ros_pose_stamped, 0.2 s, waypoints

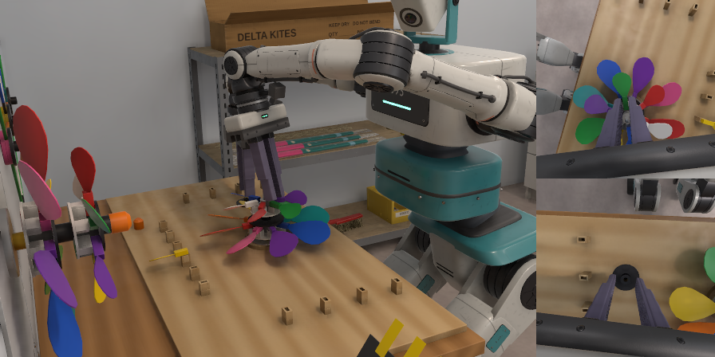R 412 -222 51, 0 0 -100, 12 99 0, 36. L 447 20 124, -10 24 -97, 92 40 0, 13. Base. Camera 884 1029 533, -37 -87 -33, -91 40 -4
right_pose: {position: {x: 0.4118, y: -0.2224, z: 0.0509}, orientation: {x: -0.060, y: -0.998, z: 0.001, w: 0.002}}
right_gripper: {position: 0.0361}
left_pose: {position: {x: 0.4475, y: 0.0197, z: 0.1239}, orientation: {x: -0.544, y: -0.829, z: -0.072, w: 0.108}}
left_gripper: {position: 0.0127}
base: {forward: 0.0000, left: 0.0000, turn_left: 0.000}

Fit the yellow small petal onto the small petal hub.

left_pose: {position: {x: 0.4582, y: 0.0198, z: 0.1369}, orientation: {x: -0.587, y: -0.799, z: -0.078, w: 0.105}}
left_gripper: {position: 0.0217}
